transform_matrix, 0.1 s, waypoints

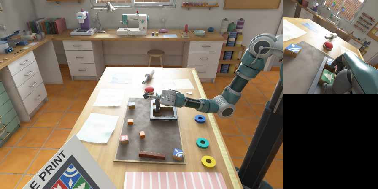R 253 -583 52, -11 -29 -95, -79 -55 26, 30, tips 15 16 124, 15 78 126, 6 44 73, -10 40 65, -22 39 57. Base. Camera 1010 -97 702, -66 -52 -54, -61 79 -2
matrix: 0.597 -0.794 -0.113 0.253 -0.785 -0.549 -0.287 -0.583 0.166 0.260 -0.951 0.052; gripper: 0.030; thumb: 0.015 0.016 0.124; index: 0.015 0.078 0.126; middle: 0.006 0.044 0.073; ring: -0.010 0.040 0.065; little: -0.022 0.039 0.057
base: 0.000 0.000 0.000

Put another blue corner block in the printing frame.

matrix: 0.597 -0.793 -0.121 0.233 -0.785 -0.546 -0.292 -0.596 0.166 0.269 -0.949 0.053; gripper: 0.031; index: 0.015 0.079 0.126; middle: 0.006 0.044 0.074; ring: -0.010 0.040 0.066; little: -0.022 0.039 0.059
base: 0.000 0.001 0.000
